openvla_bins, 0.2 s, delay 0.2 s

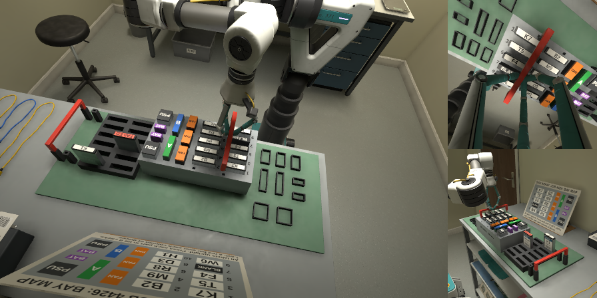R 18 -51 690, -10 55 83, -98 -20 1, 7, tips 0 -14 198, 4 7 196, -4 7 196. Base. Camera 1538, 10 -55 -83

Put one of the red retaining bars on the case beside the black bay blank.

129 131 133 125 132 125 47 128 128 128 128 128 128 128 128 128 128 128 128
